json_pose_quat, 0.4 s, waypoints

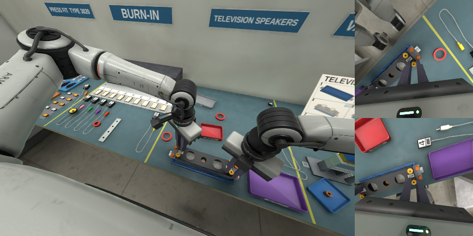R 339 -116 60, 0 0 -100, -46 -89 0, 16. L 383 83 59, 0 0 -100, 58 81 0, 17. Base. Camera 146 24 498, 64 21 -74, 31 -95 0
{"right": {"position": [0.339, -0.116, 0.060], "rotation": [0.000, -0.972, 0.234, -0.001], "gripper": 0.016}, "left": {"position": [0.383, 0.083, 0.059], "rotation": [0.001, -0.305, -0.952, -0.001], "gripper": 0.017}, "base": [0.000, 0.000, 0.000]}

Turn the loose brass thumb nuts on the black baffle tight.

{"right": {"position": [0.338, -0.116, 0.060], "rotation": [0.000, -0.960, 0.280, -0.001], "gripper": 0.027}, "left": {"position": [0.383, 0.084, 0.059], "rotation": [0.000, -0.353, -0.935, -0.001], "gripper": 0.032}}
